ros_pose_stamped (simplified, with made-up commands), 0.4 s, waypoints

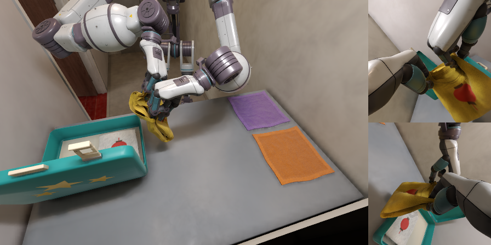R 639 -27 294, 28 -43 -86, 87 49 4, 0, tips 17 48 153, 25 69 155, 8 56 79. L 735 29 286, 21 -41 -89, -41 78 -46, 0, tips 21 -48 152, 25 -69 154, 9 -55 78. Base. Camera 1098 133 690, -65 -3 -76, -6 100 2
right_pose: {position: {x: 0.6395, y: -0.0267, z: 0.2936}, orientation: {x: 0.492, y: 0.828, z: -0.119, w: 0.241}}
right_gripper: {position: 0.0000}
right_thumb: {thumb_x: 0.0172, thumb_y: 0.0483, thumb_z: 0.1529}
right_index: {index_x: 0.0249, index_y: 0.0692, index_z: 0.1553}
right_middle: {middle_x: 0.0084, middle_y: 0.0563, middle_z: 0.0787}
left_pose: {position: {x: 0.7348, y: 0.0295, z: 0.2863}, orientation: {x: -0.233, y: 0.943, z: -0.232, w: 0.057}}
left_gripper: {position: 0.0000}
left_thumb: {thumb_x: 0.0208, thumb_y: -0.0478, thumb_z: 0.1515}
left_index: {index_x: 0.0246, index_y: -0.0692, index_z: 0.1538}
left_middle: {middle_x: 0.0089, middle_y: -0.0555, middle_z: 0.0785}
base: {forward: 0.0000, left: 0.0000, turn_left: 0.000}

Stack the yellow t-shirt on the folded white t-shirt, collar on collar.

right_pose: {position: {x: 0.6389, y: -0.0275, z: 0.2942}, orientation: {x: 0.492, y: 0.828, z: -0.119, w: 0.241}}
right_thumb: {thumb_x: 0.0241, thumb_y: 0.0734, thumb_z: 0.1436}
right_index: {index_x: 0.0292, index_y: 0.0436, index_z: 0.1443}
right_middle: {middle_x: 0.0084, middle_y: 0.0564, middle_z: 0.0787}
left_pose: {position: {x: 0.7341, y: 0.0287, z: 0.2870}, orientation: {x: -0.233, y: 0.943, z: -0.232, w: 0.057}}
left_thumb: {thumb_x: 0.0242, thumb_y: -0.0670, thumb_z: 0.1443}
left_index: {index_x: 0.0285, index_y: -0.0488, index_z: 0.1453}
left_middle: {middle_x: 0.0088, middle_y: -0.0556, middle_z: 0.0784}
base: {forward: -0.0025, left: 0.0397, turn_left: -0.084}
